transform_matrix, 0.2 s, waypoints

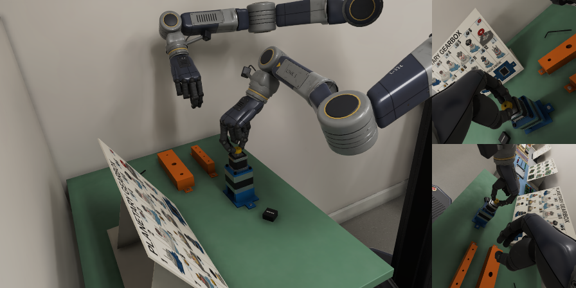R 589 -227 236, 0 0 -100, -19 98 0, 14, tips 15 32 124, 23 61 126, 6 61 125, -10 40 66, -22 39 60. L 509 -50 162, 4 3 -100, -96 -27 -4, 12, tips 14 -31 124, 23 -56 125, 6 -59 125, -10 -43 56, -22 -42 51. Base. Camera 667 742 607, -12 -87 -47, -98 18 -9
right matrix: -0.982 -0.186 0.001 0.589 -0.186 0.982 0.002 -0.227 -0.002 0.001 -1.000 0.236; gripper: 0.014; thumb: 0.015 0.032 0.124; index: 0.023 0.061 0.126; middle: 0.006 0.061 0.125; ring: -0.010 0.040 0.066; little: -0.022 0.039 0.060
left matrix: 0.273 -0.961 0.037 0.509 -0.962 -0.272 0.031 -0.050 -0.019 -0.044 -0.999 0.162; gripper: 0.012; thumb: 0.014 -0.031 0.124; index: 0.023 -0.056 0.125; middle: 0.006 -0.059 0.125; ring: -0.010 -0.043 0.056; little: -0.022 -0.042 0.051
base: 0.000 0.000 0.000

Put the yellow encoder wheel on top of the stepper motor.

right matrix: -0.980 -0.198 -0.005 0.589 -0.198 0.980 -0.001 -0.226 0.005 0.000 -1.000 0.237; gripper: 0.013; thumb: 0.015 0.034 0.125; little: -0.021 0.039 0.059
left matrix: 0.273 -0.961 0.037 0.509 -0.962 -0.272 0.030 -0.050 -0.019 -0.043 -0.999 0.158; gripper: 0.000; thumb: 0.015 -0.039 0.123; index: 0.023 -0.055 0.125; middle: 0.006 -0.053 0.123
